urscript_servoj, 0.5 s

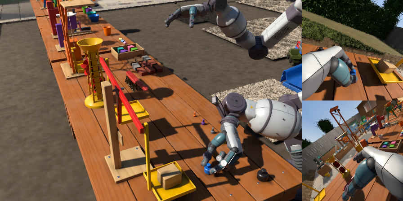R joints 66 19 -23 122 33 -67 81, 756 42 326, 20 88 -42, 97 -23 -2, 119, tips 21 -14 152, 30 130 154, 6 130 155. L joints 19 20 24 118 -34 -92 137, 451 705 27, 50 61 -61, 77 -64 0, 11, tips 22 -34 153, 24 -76 155, 9 -54 86. Torso joints 276. Camera 374 1413 694, 33 -80 -50, -93 -36 -3
servoj([1.1508, 0.3244, -0.4101, 2.1307, 0.5747, -1.1774, 1.4165]) # right
rq_move(0) # right
set_thumb([0.021, -0.014, 0.152]) # right
set_index([0.030, 0.130, 0.154]) # right
set_middle([0.006, 0.130, 0.155]) # right
servoj([0.3364, 0.3453, 0.4220, 2.0513, -0.5952, -1.6126, 2.3834]) # left
rq_move(232) # left
set_thumb([0.022, -0.034, 0.153]) # left
set_index([0.024, -0.076, 0.155]) # left
set_middle([0.009, -0.054, 0.086]) # left
set_torso([0.276])

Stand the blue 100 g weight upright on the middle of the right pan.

servoj([1.1498, 0.3245, -0.4103, 2.1298, 0.5748, -1.1761, 1.4159]) # right
servoj([0.4607, 0.4011, 0.3778, 2.1350, -0.5977, -1.7739, 2.2583]) # left
rq_move(255) # left
set_thumb([0.023, -0.046, 0.150]) # left
set_index([0.025, -0.065, 0.152]) # left
set_middle([0.009, -0.054, 0.079]) # left
